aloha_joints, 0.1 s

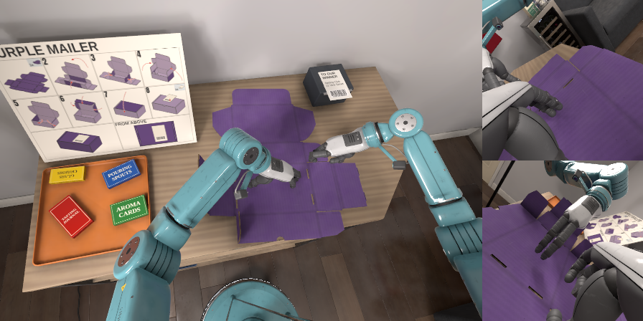R joints 54 29 -34 70 90 -85 -70, 532 -168 53, 0 20 -98, 1 98 20, 27, tips 16 18 108, 16 76 109, 6 44 74. L joints 54 9 -48 81 65 -80 -42, 479 -21 33, 0 1 -100, 1 100 1, 96, tips 15 12 123, 21 -105 124, 4 -106 125. Torso joints 319. Base. Camera 261 140 694, 40 -11 -91, -8 -99 8
[0.937, 0.157, -0.830, 1.407, 1.131, -1.403, -0.738, 1.00, 0.015, 0.012, 0.123, 0.021, -0.105, 0.124, 0.004, -0.106, 0.125, 0.937, 0.508, -0.595, 1.219, 1.575, -1.475, -1.221, 0.28, 0.016, 0.018, 0.108, 0.016, 0.076, 0.109, 0.006, 0.044, 0.074, 0.319, 0.000, 0.000, 0.000]

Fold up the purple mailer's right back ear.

[0.901, 0.154, -0.841, 1.360, 1.118, -1.349, -0.793, 1.00, 0.015, 0.013, 0.123, 0.021, -0.106, 0.124, 0.004, -0.106, 0.125, 0.991, 0.472, -0.596, 1.040, 1.578, -1.493, -1.340, 0.31, 0.016, 0.016, 0.107, 0.016, 0.078, 0.107, 0.006, 0.043, 0.074, 0.319, 0.000, 0.000, 0.000]
